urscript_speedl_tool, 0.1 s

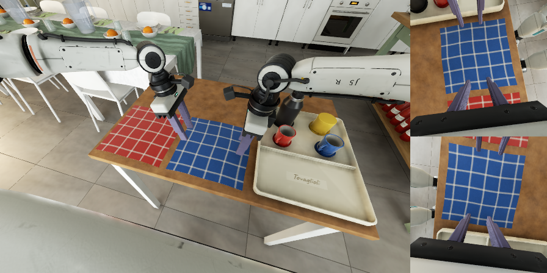R 122 423 299, -8 100 3, 29 0 96, 48. L -66 420 358, 25 97 -7, -28 0 -96, 47. Base. Head 14 52. Camera 480, 0 78 62, 100 0 0

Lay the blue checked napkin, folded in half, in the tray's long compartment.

speedl(in_tool([-0.013, 0.010, 0.112, 0.00, 0.00, 0.00]), a=5) # right
rq_move(159) # right
speedl(in_tool([-0.032, 0.001, 0.110, 0.00, 0.00, 0.00]), a=5) # left
rq_move(161) # left
set_base([0.000, 0.000, 0.00])
set_head([0.00, 0.00])
